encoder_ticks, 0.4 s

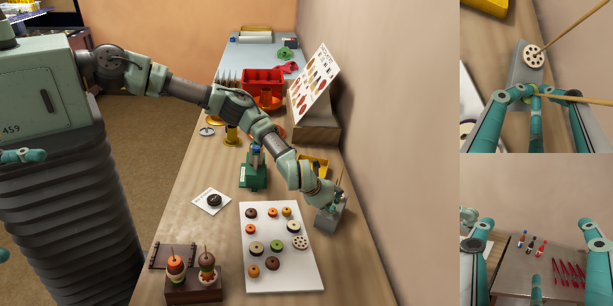R joints 47 20 -23 135 70 -83 140, 499 -10 506, 63 77 -7, 76 -63 -14, 142, tips 0 -82 147, 71 41 147, -71 41 147. L joints 41 62 -56 63 57 -86 -67, 446 723 96, 2 67 -75, 22 72 65, 9, tips 0 14 147, 11 -7 146, -9 -6 146. Torso joints 479. Base. Camera 886 129 764, -73 38 -57, 47 88 -2
2578,2272,1786,3588,2845,1103,3640,142,0,-82,147,71,41,147,-71,41,147,2518,2752,1406,2768,2697,1065,1289,9,0,14,147,11,-7,146,-9,-6,146,479,0,0,2048

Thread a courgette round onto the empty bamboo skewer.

2580,2269,1783,3585,2843,1101,3640,142,0,-82,147,71,41,147,-71,41,147,2512,2735,1399,2737,2688,1093,1276,33,0,14,147,15,-20,149,-22,-26,152,478,0,0,2048
